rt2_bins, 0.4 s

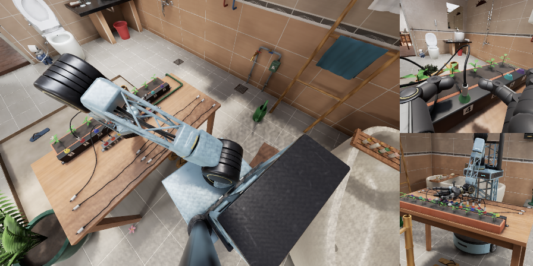R 822 153 112, 94 -33 -11, -33 -94 0, 48, tips 0 -37 158, 30 125 156, 0 35 160, -30 125 157. Base. Camera -7 163 829, 39 -30 -87, -61 -79 0

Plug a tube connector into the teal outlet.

0 105 136 146 127 133 130 174 128 128 128 128 128 128 128 128 128 128 128 128 128 128 128
